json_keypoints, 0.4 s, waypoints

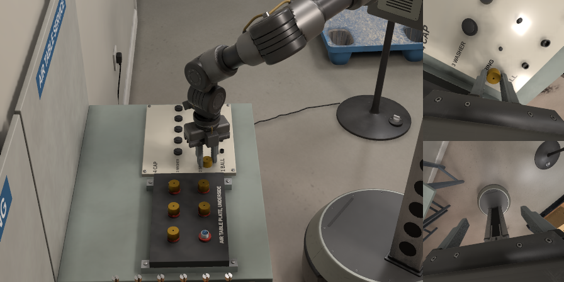R 310 -65 1236, 0 0 -100, 0 -100 0, 110. L 312 648 880, 0 -1 -100, -52 -85 1, 28. Camera -546 1775 2088, 47 -62 -63, -80 -60 1
{"right": {"points": [309.9, -65.2, 1356.2, 310.0, -0.2, 1236.2, 309.8, -130.2, 1236.2]}, "left": {"points": [312.3, 648.7, 1000.3, 299.4, 627.2, 880.4, 324.6, 668.5, 880.1]}}

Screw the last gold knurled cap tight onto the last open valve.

{"right": {"points": [309.9, -65.5, 1356.2, 310.1, -0.5, 1236.3, 309.7, -130.5, 1236.2]}, "left": {"points": [311.6, 648.9, 1011.5, 302.3, 631.2, 891.6, 321.1, 665.6, 891.5]}}
